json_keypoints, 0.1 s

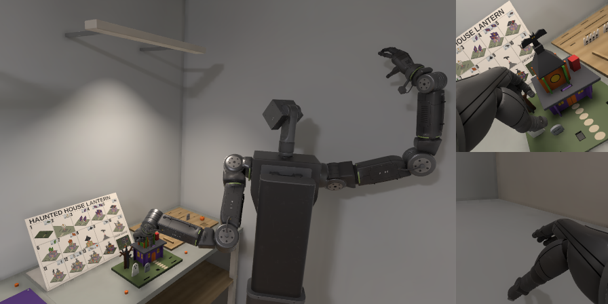R 126 -361 960, 96 28 -6, -8 45 89, 81, tips 13 -10 103, 18 89 104, 3 90 105, -11 90 102, -24 88 86. L -44 565 149, 23 -5 -97, -48 -87 -7, 24, tips 12 -14 105, 13 -64 105, 5 -37 62, -9 -34 55, -19 -34 48. Base. Camera -1123 108 818, 97 11 -21, 12 -99 6
{"right": {"points": [11.4, -395.1, 966.6, 130.3, -383.8, 914.9, 122.4, -338.8, 1004.5], "thumb": [12.6, -10.4, 103.3], "index": [17.7, 89.1, 104.2], "middle": [3.3, 89.7, 105.2], "ring": [-10.5, 90.0, 102.1], "little": [-23.7, 87.9, 85.7]}, "left": {"points": [-71.4, 571.5, 265.8, -54.4, 546.1, 147.7, -33.3, 584.2, 150.6], "thumb": [12.4, -14.2, 104.7], "index": [13.0, -64.3, 105.3], "middle": [5.2, -36.6, 61.6], "ring": [-8.6, -33.7, 55.2], "little": [-18.7, -33.9, 48.3]}, "base": [0.0, 0.0, 0.000]}

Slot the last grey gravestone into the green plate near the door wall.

{"right": {"points": [11.2, -395.6, 966.8, 130.0, -384.2, 914.9, 122.2, -339.1, 1004.5], "index": [17.8, 89.0, 104.3], "middle": [3.3, 89.6, 105.3], "ring": [-10.6, 89.9, 102.2], "little": [-23.7, 87.8, 85.8]}, "left": {"points": [-12.5, 529.4, 283.4, -5.8, 506.2, 163.8, 21.7, 540.3, 166.8], "thumb": [12.6, -14.4, 104.7], "index": [13.1, -64.5, 105.3], "middle": [5.3, -36.6, 62.5], "ring": [-8.6, -33.8, 54.7], "little": [-18.5, -34.0, 48.5]}, "base": [-0.1, 0.3, 0.000]}
